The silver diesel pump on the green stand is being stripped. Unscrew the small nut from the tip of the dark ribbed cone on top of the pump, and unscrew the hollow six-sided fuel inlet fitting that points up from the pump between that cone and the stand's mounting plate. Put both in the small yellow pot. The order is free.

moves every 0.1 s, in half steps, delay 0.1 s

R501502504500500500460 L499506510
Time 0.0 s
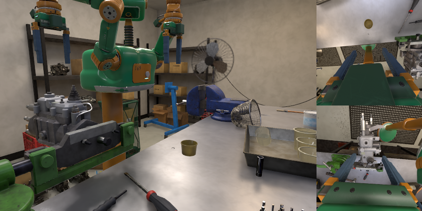C511 R412497419500600501558499582080e461452430 L513497451500600501442501419080e514454502

R499502506500510500460
R499502506500524500460
R499502504500546500468 L498504512
R497502504500572500500e495516481 L500504512
R499502504500590500500e497508490 L502506514
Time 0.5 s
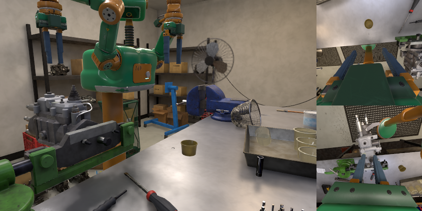C511 R413497419500600501577499563022e460453428 L514497451500600501442501419080e514454502

R504504503500598500500e501508492 L503506521
R506504503500602500500e503508492 L509504525
R510504501500602500500e505506495 L514504530
R514506500500602500500e506506497 L517504535
R514506500500602500500e508508497 L521506537500500500500
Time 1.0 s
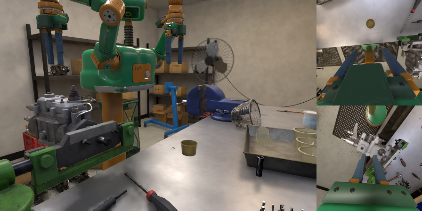C511 R414498418500600501597500475022e462455427 L516497455500600501442501419080e518452506

R516508500498602500500e506508497 L525504542
R516508498498602500500e508508497 L528504546
R515508496500602500500e506508497 L530504548
R515508496500600500500e506506497 L529502550
R513508496498600500500e508506499 L529502550
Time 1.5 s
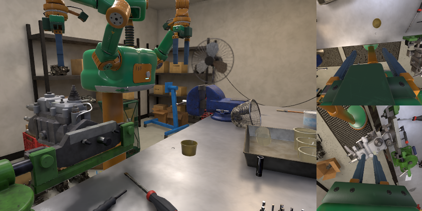C511 R419500416499600501534501406022e466456428 L524498466500600500442500419080e525450517

R511510495498602498500e509502505 L529502552500500498500
R510510497498602498500e511504506 L529502554
R512508498498602500500e516508504 L527502552
R513508496498602500500e520510505 L525502550
R513508496498602500500e519508507 L526502548
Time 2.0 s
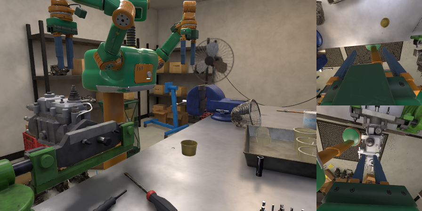C511 R424502414500600501434501425022e469457430 L534498480500600499442499419080e531451532

R513508496500602500500e519508507 L524502544
R515508496500602500500e519510507 L523502539
R515508496498602500500e520514505 L520502533
R513508496498602500500e518512504 L516502528
R510506497498602500500e515506508 L513502524
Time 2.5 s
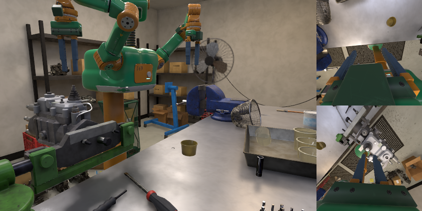C511 R428504412500600501400500502022e471458431 L540498489500600500442500419080e533453539

R508504499498602500500e514512502 L509502519
R506504501498600500500e512526487 L506502515
R502504502500596498500 L502504512
R500504502500576498500
R498502502500552500500 L497502506
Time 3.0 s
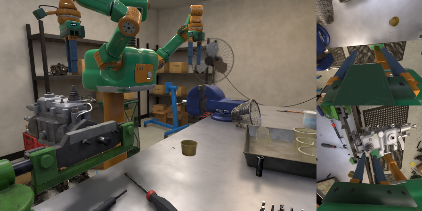C511 R430504412500600500446500584022e473464427 L542498492500600500442500419080e534454542

R498502502500528500500
R499502504500510500500
hold
hold
hold
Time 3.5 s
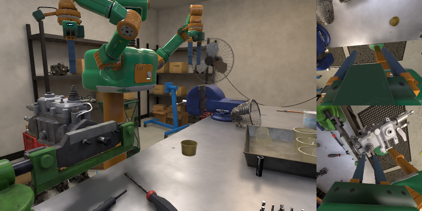C511 R430505411500600500458500591022e473465426 L542497492500600501442501419080e534454542

hold
hold
R495502505 L495504505
R495502507 L495506507
hold
hold
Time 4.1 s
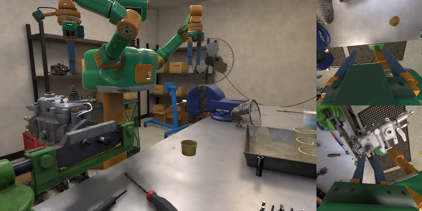C511 R430505412500600500458500591022e473465426 L542498492500600501442500419080e534454543

hold
R499502504
R499506504
R498514502
R498522502e514512502
R498530502
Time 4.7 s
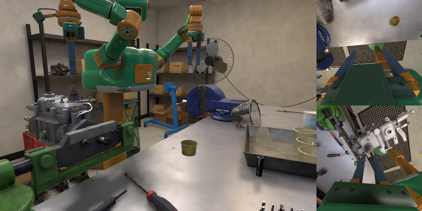C511 R429506412500600500458500591022e473466426 L542498493500600501442500419080e534454543

R498536502
R497536504
R497532504
R497524504
R497518504
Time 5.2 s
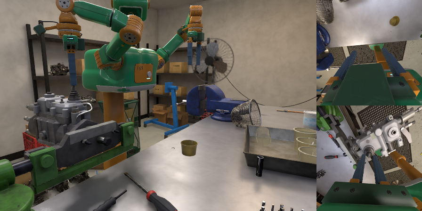C511 R429515411500600500458500591022e475470424 L542498492500600501442500419080e534454543

R499512504
R499506504500500500478
hold
hold
hold
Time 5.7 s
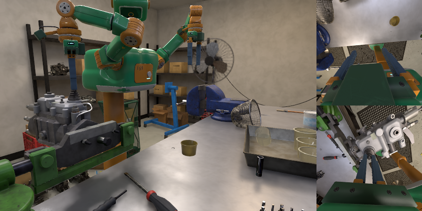C511 R430518411500600501458499591012e475472424 L542498492500600501442500419080e534454543

R497500506498496500500
R497500506498470500500
R497500506500438500500e511482520
R497500506500412500500
R497500506498396500500
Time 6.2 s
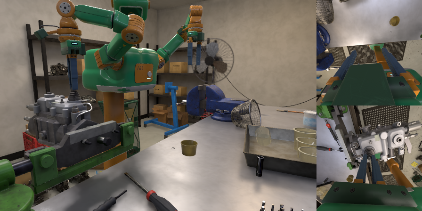C511 R430518411500600500424500565012e476467426 L542498492500600501442501419080e534454543

R497500504498388500500e506470531
R497500504500386500500
R497500504500386500500
R499500504500388500500e500468532
R499500504500388500500
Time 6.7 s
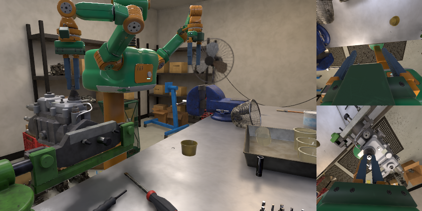C511 R429518411499600501407500464012e474458434 L542498492500600501442501419080e534454543

R499498506498388498500
R499498506500388498500e487470533
R499498506500386500500
R499498506498386500500e482472530
R499498508500388500500
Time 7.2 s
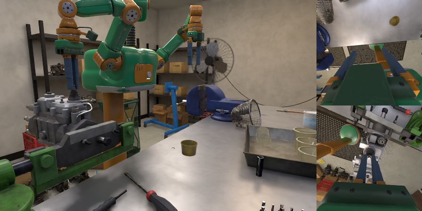C511 R429518411500600500477500403012e470450440 L542498492500600501442501419080e534454543

R501498508500388500500e490486515
R501498508500386498500e500498502
R501498508500386500500e505504497
R501498510500388500500e507506495
R499498510500388500500e507508491
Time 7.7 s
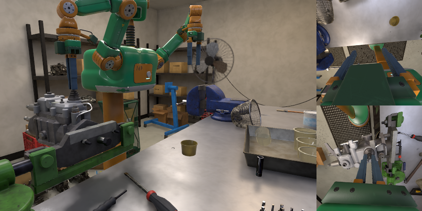C511 R429518411500600500575500434012e467446445 L542498492500600501442501419080e534454543

R499498510500386500500e505506491
R499498510500386502500e505508491
R499498510500388500500e503506492
R497498510502388500500e505506491
R497498510500388500500e510508489
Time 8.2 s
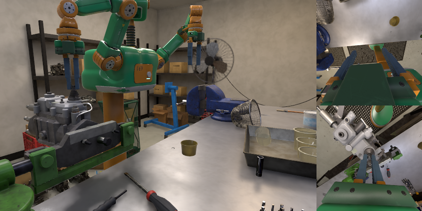C511 R430518411500600500594500535012e466446446 L542498492500600501442501419080e534454544

R497498510500386502500e507506491
R497498510500390502500e507508491
R495498509500404500500e505506493
R495498509500424500500e509510491
R495498507500456500500e514512490
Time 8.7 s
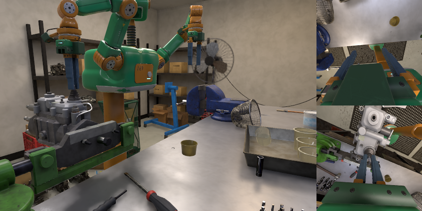C511 R430518411500600500522500598012e466445445 L542498492500600501442501419080e534454544

Re511510491
hold
hold
R497502506500500500500
hold
